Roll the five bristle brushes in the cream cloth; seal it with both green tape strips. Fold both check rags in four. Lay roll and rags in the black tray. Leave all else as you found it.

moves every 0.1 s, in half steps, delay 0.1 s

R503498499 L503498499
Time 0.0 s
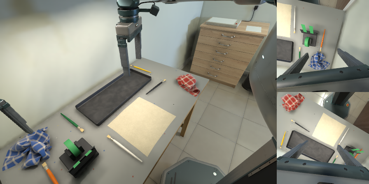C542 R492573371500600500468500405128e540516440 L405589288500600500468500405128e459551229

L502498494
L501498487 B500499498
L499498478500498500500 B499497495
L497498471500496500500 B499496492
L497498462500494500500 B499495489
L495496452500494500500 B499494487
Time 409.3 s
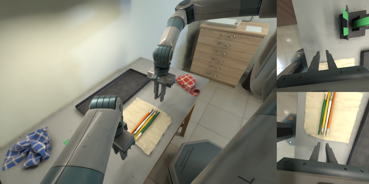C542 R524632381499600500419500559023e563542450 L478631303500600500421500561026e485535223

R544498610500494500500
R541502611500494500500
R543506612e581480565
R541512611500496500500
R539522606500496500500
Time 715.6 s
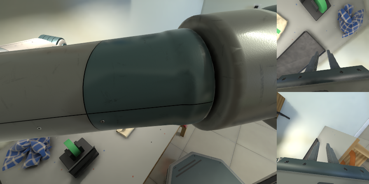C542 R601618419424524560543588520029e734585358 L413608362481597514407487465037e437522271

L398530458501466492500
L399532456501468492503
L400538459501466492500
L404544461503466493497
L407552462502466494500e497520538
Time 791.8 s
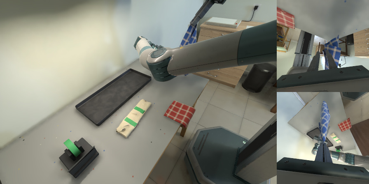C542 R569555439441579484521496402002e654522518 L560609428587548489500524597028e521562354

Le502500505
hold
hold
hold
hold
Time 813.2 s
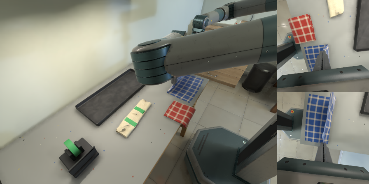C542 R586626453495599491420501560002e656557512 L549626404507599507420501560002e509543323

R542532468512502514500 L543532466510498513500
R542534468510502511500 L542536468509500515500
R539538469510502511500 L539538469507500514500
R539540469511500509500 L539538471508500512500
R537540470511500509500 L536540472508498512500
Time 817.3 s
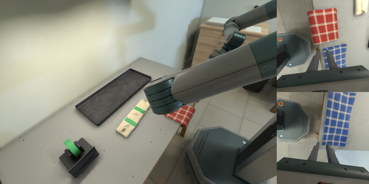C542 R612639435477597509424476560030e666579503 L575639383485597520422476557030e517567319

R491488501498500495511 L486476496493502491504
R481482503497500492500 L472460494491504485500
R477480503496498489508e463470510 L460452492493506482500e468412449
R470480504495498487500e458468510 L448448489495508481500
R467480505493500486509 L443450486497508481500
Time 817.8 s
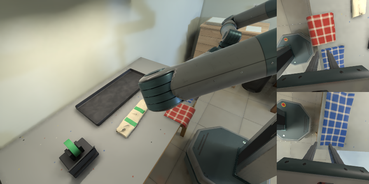C542 R609636435482598507422481560049e663576504 L569633382494598516421485560034e514558315

R465482505493500486500 L440454483498508484500
R465486505495500487510 L438458482499510487500
R463490504496500489500 L436462481503510488505
R463494506496500489509 L434464482505510489503
R463498506498500490500 L433466480504510491500
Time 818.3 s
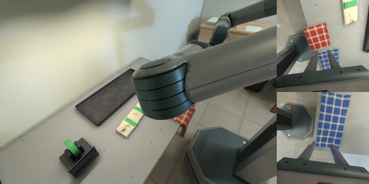C542 R601633436492600503421492561077e654571505 L556624379506598516425494566039e511541297

R463500506497500492510 L431468479504510491500
R461502505497500492500 L431470479505510493500
R463504506497500492505 L433472478505510493503
R468504504 L444476483506510496500
R477504503499500497500 L458482486504508495500
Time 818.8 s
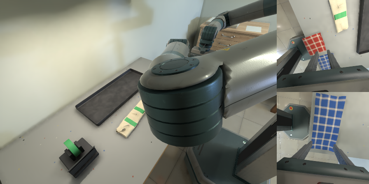C542 R592634437499600501420499561092e647569503 L540617374514597519430496571040e515532281

L477488492
L490494498
R500498500
R502498501500500500500 L502498501
hold
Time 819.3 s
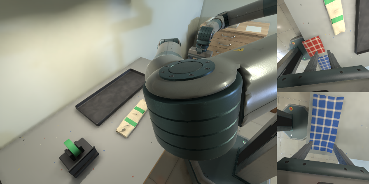C542 R589634438500600500421500561092e645569502 L536616372516597520432496573040e517530277

hold
hold
hold
L504498502
L506496502
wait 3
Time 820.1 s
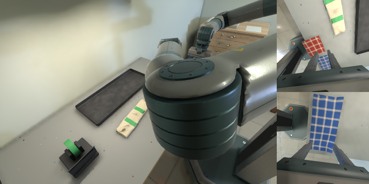C542 R589634438500600500421500561092e645569502 L536616373516597520432496573040e516530277

R503504499
R503510499
R503520499
R504528500
R504536500
R504538500
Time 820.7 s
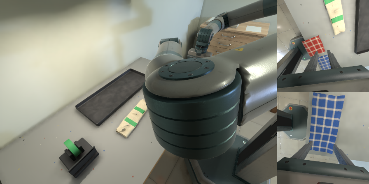C542 R589637438500600500421500561092e645570501 L536615373516597520432496573040e516530277

R504538500
R503536499
R503530499
R503520499
hold
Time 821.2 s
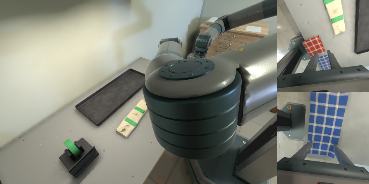C542 R590646437500600500420500561092e647574500 L536615373516597520432496573040e516530277

hold
R502500501
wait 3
R504500502
R504502502500498500500
R504504502
hold
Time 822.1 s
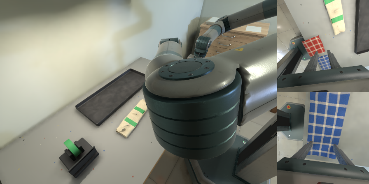C542 R590647437500600500420500560092e647575500 L536615373516597520432496573040e516530277

hold
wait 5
R505502504
R507502509
R511500516
R514500519
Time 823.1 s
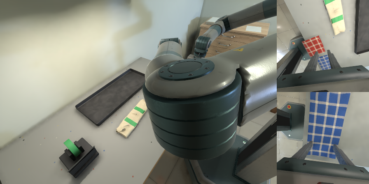C542 R590647438500600500420500560092e648575500 L536616373516597520432496573040e516530277

R517502522
R516502524499498502500
R516500524
R516500524502498501500
R516502524502498501500
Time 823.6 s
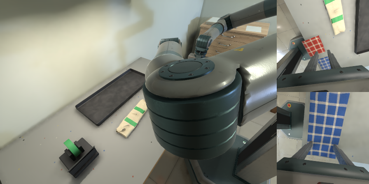C542 R593647443500600499420500560092e652573503 L536615373516597520432496573040e516530277

R516502524
R514500523500498500500
R516500524502498501500
R515502522
R514502519502498501500
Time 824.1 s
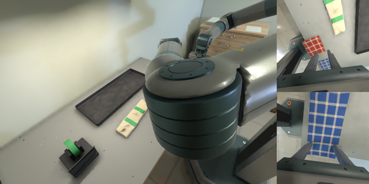C542 R595647448500600500419500559092e657571505 L536615373516597520432496573040e516530277

R511502516
hold
hold
R503500503
hold
hold
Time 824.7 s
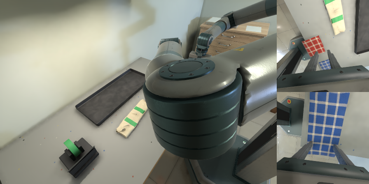C542 R597647450500600500419500558092e659571507 L536615373516597520432496573040e516530277

hold
R506490502499498502495
R508480506498498506490
R519460517494496513500
R530448526490494518490
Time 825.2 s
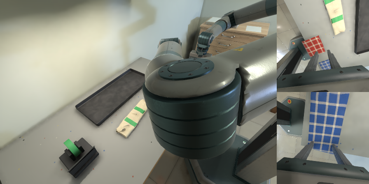C542 R597646451499600499418499557082e660570507 L536616373516597520432496573040e516530277

R541440537487492525500 L503498499
R547442542483492530492
R550446546482492531500
R550450546482490531493
R548454545482490531500
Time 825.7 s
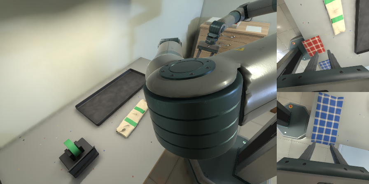C542 R606634459480597488416489553057e685560515 L536615373516597520432496573040e516530277

R545458541483492530497
R536466533485494524500
R525476522488496517500
R514488513
hold
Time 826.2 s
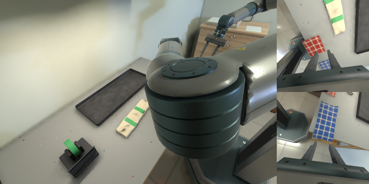C542 R614626467464590476416480551054e714548516 L536615373516597520431496573040e516530277

R502498501
hold
hold
hold
R502500496499500502500
R498500490497500501500
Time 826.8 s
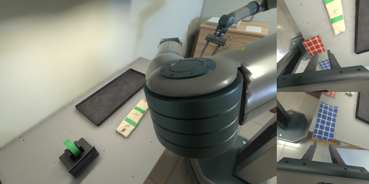C542 R614626467463590475416480551054e716547515 L536615373516597520432496573040e516530277

R495502481492502503500
R491504470489504504500
R489506460484506506500
R486506451480508507500
R481504442475510507500
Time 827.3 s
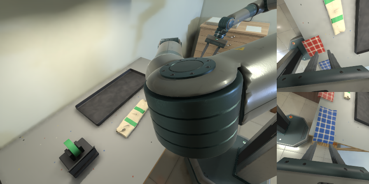C542 R612627462460587469418481554054e715549515 L536615373516597520432496573040e516530277

R479502432470512509500
R475500426467514510500
R476498420463516510500
R473494416458518510500e502550481
R472490414454520511500
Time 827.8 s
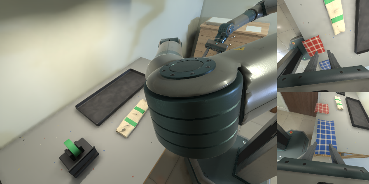C542 R607628447452575455425491565054e714555513 L536615373516597520432496573040e516530277

R472486414450524511500
R473482416448528510500
R472478423444530509500e514560467
R474474430441534510500
R474470439440536509500
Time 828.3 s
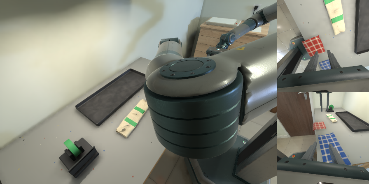C542 R601624429438551441439515577054e716567508 L536616373516597520432496573040e516530277

R476468448440538507500
R478468460439540506500
R481470472437542505500
R487474486437546505500e535558439
R491480501437548504500e542556433
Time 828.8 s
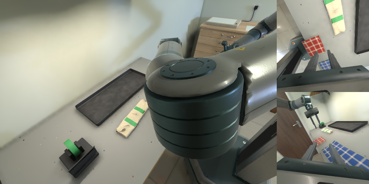C542 R596618420419521445461551577054e722580498 L536615373516597520432496573040e516530277

R499486513438548502500e547556427
R507494525441548501500
R514502532443550501500
R524510541445552500500e550536426
R532516547448552499500e551532422
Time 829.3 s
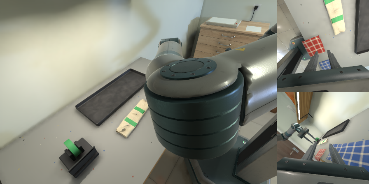C542 R597617424404502473486582556054e731590484 L536616373516597520432496573040e516530277

R541522551451550498500e553524423
R548528549455550498500
R555534550460548498500
R561538546464548498500
R565538546467544497500
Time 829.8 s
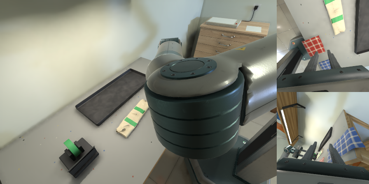C542 R606622435400501510504597526054e743595469 L536615373516597520432496573040e516530277

R566536539471542496500
R566534535475538498500
R563532530477536497500
R560528523481532498500
R555524519484528497500
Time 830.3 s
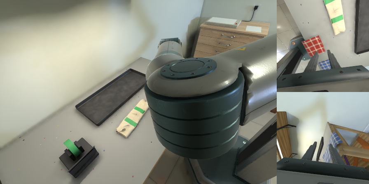C542 R620630443408509537511599503054e751595457 L536616373516597520432496573040e516530277

R548520516488522497500
R538516512490518498500
R527510507494512498500
R515506504
R508502501500504500500
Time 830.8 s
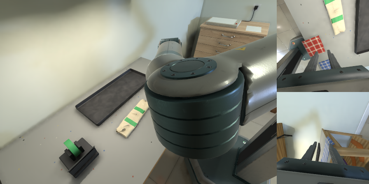C542 R628634446414514549512599493054e756594451 L536616373516597520432496573040e516530277

hold
hold
hold
R501504498
R499512497501500503504
R494526498503502503500
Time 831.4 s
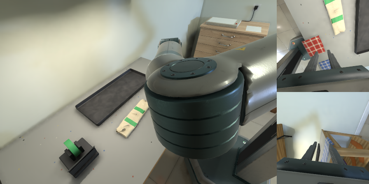C542 R629635446414514550512599493054e756595450 L536616373516597520432496573040e516530277

R489536495502504505500
R485544496502506505500
R480546496504506506500
R478546499504506506500
R478542501502506505500
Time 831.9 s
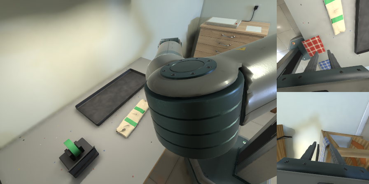C542 R626642446416510553508600495058e752601445 L536616373516597520432496573040e516530277

R480532502503506503500
R486522503
R493510501
hold
hold
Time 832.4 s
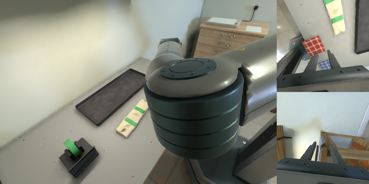C542 R622649446417506556505600497058e746606440 L536616373516597520432496573040e516530277

hold
R497500503
R491500507
R481500514
R475502518
R470502524
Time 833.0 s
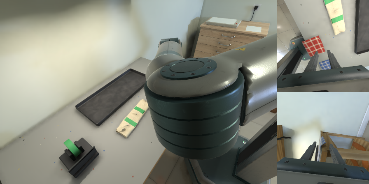C542 R620649447417506556506600497058e745607441 L536616373516597520432496573040e516530277

R467502525
R465502526
R465502526
R464502528
R465500526
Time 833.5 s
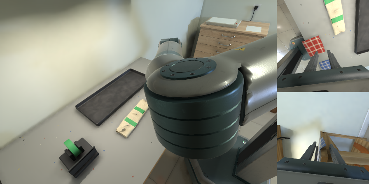C542 R612650452417506556505600497058e740610442 L536616373516597520432496573040e516530277

R465502526
R465500526
R466502524
R468502523499500502500
R475502518
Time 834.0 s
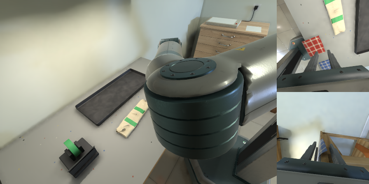C542 R604651458417506556505600497058e734612444 L536616373516597520432496573040e516530277

R484500513
R491500507
hold
hold
hold
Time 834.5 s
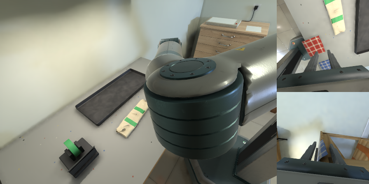C542 R600651461417506556505600496058e731614445 L536616373516597520432496573040e516530277

R503496499500500500497
R503494499500500500489
R504492500
R504490502500500500488
R504488502
